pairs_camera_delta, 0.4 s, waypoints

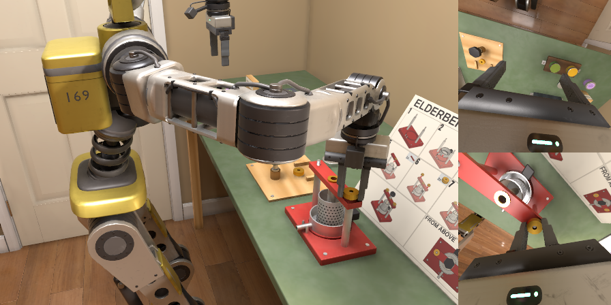R 243 78 836, 3 88 47, 94 14 -32, 28. L -28 -283 1239, 3 89 46, -28 -44 85, 110. Base. Camera 1417, -3 -89 -46

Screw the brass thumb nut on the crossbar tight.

R: grip=+15 | L: position x=+0 y=+0 z=+0 | base forward=+0 left=+0 turn_left=+0.0
